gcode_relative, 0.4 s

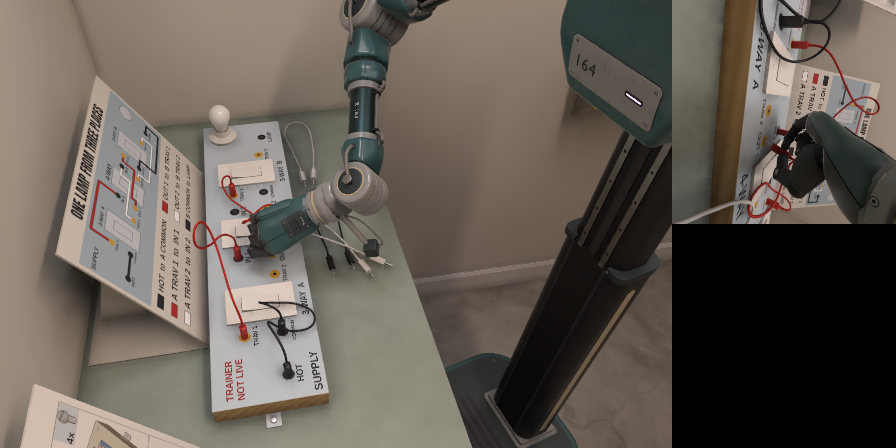R 468 -263 63, 29 -72 -63, 91 41 -4, 0, tips 19 35 106, 20 56 108, 7 45 63, -10 43 56, -22 42 51. Base. Camera 609 394 787, -28 -63 -72, -92 39 1

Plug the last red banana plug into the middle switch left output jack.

G91 G1 X-5.2 Y4.9 Z0.1 A-1.2 B-0.5 C0.0 S0.0
M100 (thumb) -0.8 -5.6 3.0
M100 (index) -1.1 5.2 3.1
